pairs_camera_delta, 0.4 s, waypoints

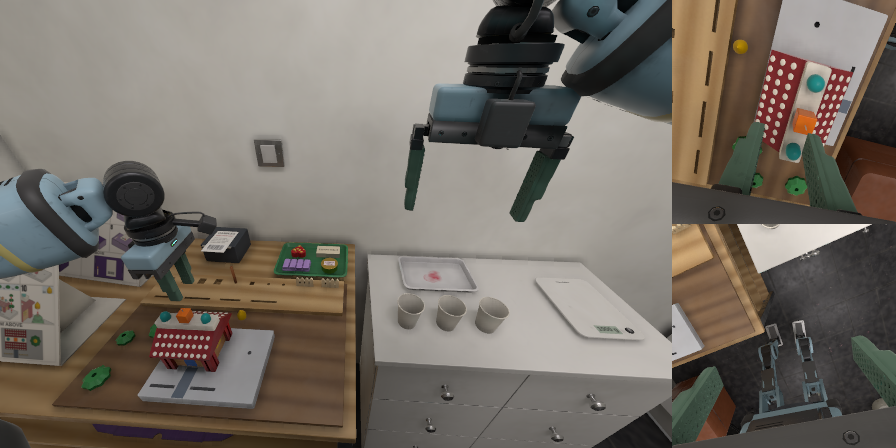R 150 -24 293, 0 84 54, 98 12 -18, 110. L -302 122 488, 1 84 54, -2 54 -84, 34. Base. Camera 580, 0 -84 -54

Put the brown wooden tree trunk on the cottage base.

R: position x=+0 y=+0 z=+1 rotation rx=-0.1 ry=+0.0 rz=+0.0 | L: position x=+2 y=-46 z=+145 rotation rx=+0.3 ry=-7.5 rz=-4.7 grip=-12 | base forward=+0 left=+0 turn_left=+0.0
